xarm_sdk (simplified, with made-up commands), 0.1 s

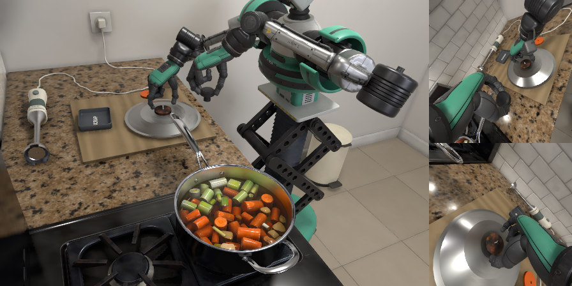R 511 -19 981, 0 1 -100, 98 21 0, 41, tips 15 8 123, 15 84 122, 6 44 74, -10 40 65, -21 39 59. L 443 172 1113, 0 0 -100, -81 58 0, 32, tips 16 -23 124, 23 -70 125, 7 -70 125, -10 -43 56, -22 -42 51. Base. Camera 800 932 1521, -38 -73 -57, -91 42 7
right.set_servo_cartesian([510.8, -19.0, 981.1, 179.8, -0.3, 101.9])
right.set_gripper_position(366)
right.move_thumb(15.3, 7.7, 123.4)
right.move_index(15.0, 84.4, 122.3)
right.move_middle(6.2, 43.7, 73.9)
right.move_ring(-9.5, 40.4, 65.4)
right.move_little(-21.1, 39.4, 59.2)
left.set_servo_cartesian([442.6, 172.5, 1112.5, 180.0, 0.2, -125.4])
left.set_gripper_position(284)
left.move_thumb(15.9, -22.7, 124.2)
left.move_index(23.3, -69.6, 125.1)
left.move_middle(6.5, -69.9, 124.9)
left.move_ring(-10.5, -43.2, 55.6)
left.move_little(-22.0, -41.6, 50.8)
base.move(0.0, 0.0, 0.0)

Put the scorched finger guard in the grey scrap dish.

right.set_servo_cartesian([510.9, -19.3, 971.1, 179.8, -0.3, 101.9])
right.set_gripper_position(362)
right.move_thumb(15.4, 9.2, 122.8)
right.move_index(15.0, 83.4, 122.3)
right.move_middle(5.7, 43.5, 74.3)
right.move_ring(-10.5, 40.4, 65.8)
right.move_little(-21.4, 39.5, 59.6)
left.set_servo_cartesian([442.6, 172.6, 1112.5, 180.0, 0.2, -125.4])
left.set_gripper_position(149)
left.move_thumb(18.9, -53.6, 113.3)
left.move_index(21.7, -52.6, 120.1)
left.move_middle(5.9, -55.1, 119.8)
left.move_ring(-10.7, -42.9, 55.6)
left.move_little(-21.2, -40.7, 51.6)
base.move(0.1, 0.0, 0.0)
